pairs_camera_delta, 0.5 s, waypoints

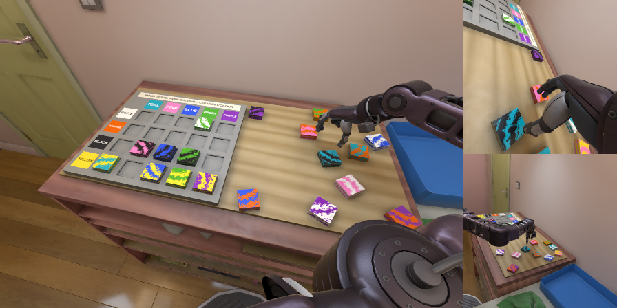R 283 -53 583, -1 65 76, -50 -66 56, 61, tips 12 2 104, 20 76 105, 5 76 105, -9 34 56, -18 34 49. Base. Head -31 50. Camera 1373, 0 -65 -76

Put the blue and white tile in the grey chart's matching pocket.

position x=+179 y=-11 z=+38 rotation rx=-0.2 ry=+11.8 rz=+12.9 grip=-1 thumb thumb_x=+0 thumb_y=+0 thumb_z=+0 index index_x=+0 index_y=+0 index_z=+0 middle middle_x=+0 middle_y=+0 middle_z=+0 ring ring_x=+0 ring_y=+0 ring_z=+0 little little_x=+0 little_y=+0 little_z=+0 | head pan=+0.1 tilt=+0.0
